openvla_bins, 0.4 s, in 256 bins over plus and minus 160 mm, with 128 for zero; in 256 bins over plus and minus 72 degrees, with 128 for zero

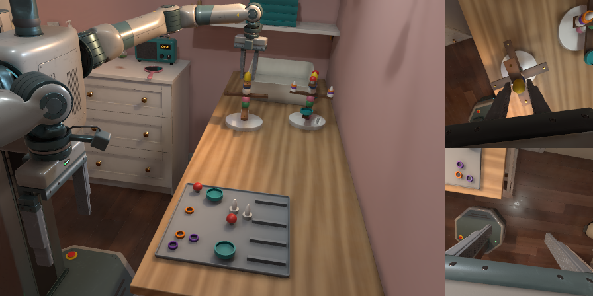R -287 153 685, -5 88 47, -16 46 -88, 128. L 109 -308 1597, -6 88 47, 96 18 -23, 39. Base. Camera 698, 5 -88 -47

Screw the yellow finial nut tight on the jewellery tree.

128 128 128 128 128 128 255 128 128 128 132 57 90 77 128 128 128
